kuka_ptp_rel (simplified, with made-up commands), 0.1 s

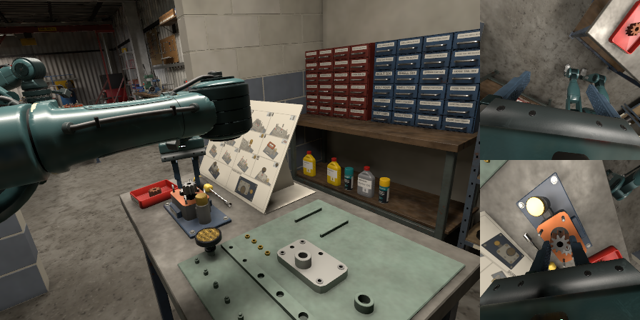R joints 90 29 -93 95 -91 87 16, 472 -98 92, 0 0 -100, -76 65 0, 37. L joints 98 77 -77 125 104 -106 50, 337 319 214, 0 0 -100, 0 -100 0, 110. Torso joints 409. Base. Camera 11 -631 376, 75 57 -33, 58 -81 -10

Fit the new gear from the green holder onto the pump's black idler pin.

R: PTP_REL {A1 -0.32, A2 0.12, A3 -0.06, A4 -0.14, A5 -0.07, A6 -0.33, A7 -0.49}
R: GRIP(0.4)
